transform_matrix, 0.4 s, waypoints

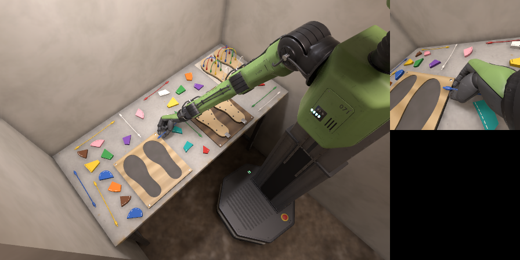R 396 -484 19, 68 32 -67, 29 -94 -16, 6, tips 15 32 124, 15 63 125, 7 43 74, -10 40 66. Base. Camera 582 95 1105, -27 -41 -87, -84 54 1
matrix: 0.679 0.286 0.676 0.396 0.081 -0.945 0.317 -0.484 0.729 -0.161 -0.665 0.019; gripper: 0.006; thumb: 0.015 0.032 0.124; index: 0.015 0.063 0.125; middle: 0.007 0.043 0.074; ring: -0.010 0.040 0.066
base: 0.000 0.000 0.000

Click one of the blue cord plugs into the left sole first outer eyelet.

matrix: 0.679 0.285 0.676 0.399 0.082 -0.945 0.317 -0.483 0.729 -0.160 -0.665 0.020; gripper: 0.000; thumb: 0.015 0.036 0.124; index: 0.016 0.056 0.126
